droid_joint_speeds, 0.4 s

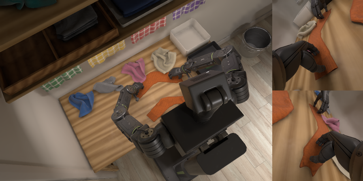R joints 52 41 -112 68 -23 8 86, 454 -214 820, 0 1 -100, 59 81 1, 46, tips 12 10 104, 18 69 105, 3 68 105, -11 69 102, -23 71 92. L joints 45 16 -87 44 108 -27 -68, 510 60 819, 0 -1 -100, -38 93 -1, 45, tips 13 -10 104, 18 -68 105, 4 -68 105, -11 -69 102, -23 -71 92. Torso joints 936. Base. Camera -42 253 2288, 36 -11 -93, -51 -85 -10

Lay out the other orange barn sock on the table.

[-0.06, -0.03, 0.06, -0.08, 0.00, 0.04, -0.04, 0.43, 0.000, 0.000, 0.000, 0.000, 0.000, 0.000, 0.000, 0.000, 0.000, 0.000, 0.000, 0.000, 0.000, 0.000, 0.000, -0.04, -0.07, 0.08, -0.14, 0.05, -0.04, -0.14, 0.44, 0.000, 0.000, 0.000, 0.000, 0.000, 0.000, 0.000, 0.000, 0.000, 0.000, 0.000, 0.000, 0.000, 0.000, 0.000, 0.000, 0.000, 0.000, 0.000]
